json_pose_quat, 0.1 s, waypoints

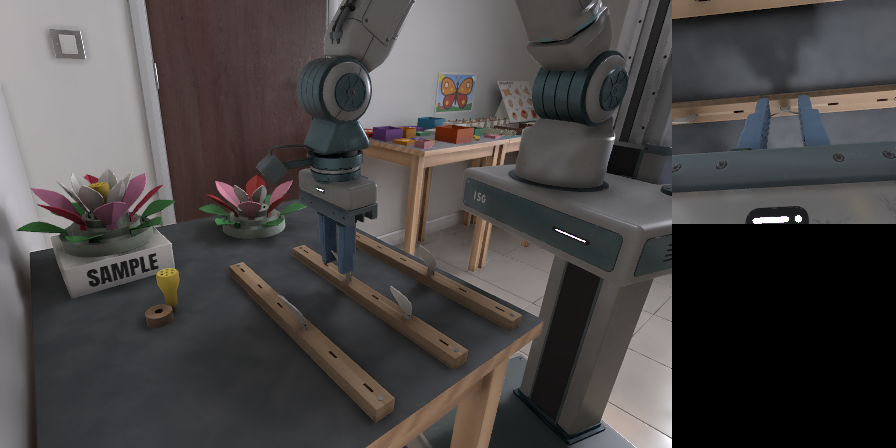R 517 51 837, -5 -2 -100, 27 -96 0, 26. Base. Camera 700 497 1080, -35 -86 -37, -93 36 2
{"arm": {"position": [0.517, 0.051, 0.837], "rotation": [0.004, 0.991, 0.135, -0.027], "gripper": 0.026}, "base": [0.000, 0.000, 0.000]}

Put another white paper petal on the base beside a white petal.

{"arm": {"position": [0.517, 0.050, 0.842], "gripper": 0.025}, "base": [0.000, 0.000, -0.001]}
